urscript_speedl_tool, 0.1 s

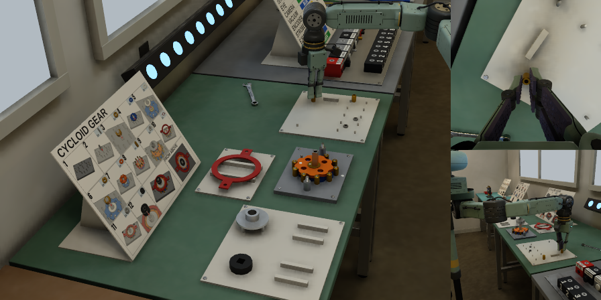R 226 876 1783, 0 100 0, 23 0 -97, 11. Base. Camera 912, -3 52 86, 100 6 0

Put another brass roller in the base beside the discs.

speedl(in_tool([-0.004, 0.003, -0.117, 0.00, 0.00, 0.00]), a=5)
rq_move(238)
set_base([0.000, 0.000, 0.00])
